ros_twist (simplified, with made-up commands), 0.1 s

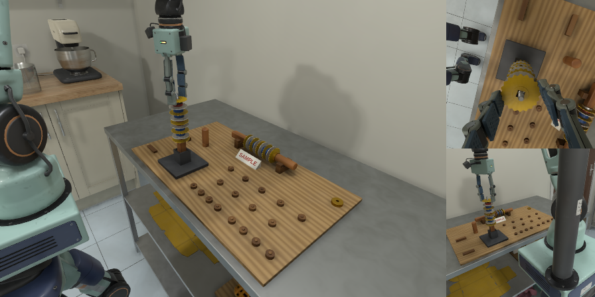R 444 120 266, 0 1 -100, 84 54 1, 55. Base. Camera 92 -548 510, 54 68 -50, 79 -62 1

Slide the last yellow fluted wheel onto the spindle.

twist: {linear: {x: 0.001, y: 0.002, z: -0.022}, angular: {x: 0.00, y: 0.00, z: 0.00}}
gripper: {position: 0.047}
cmd_vel: {linear: {x: 0.000, y: 0.000}, angular: {z: 0.00}}
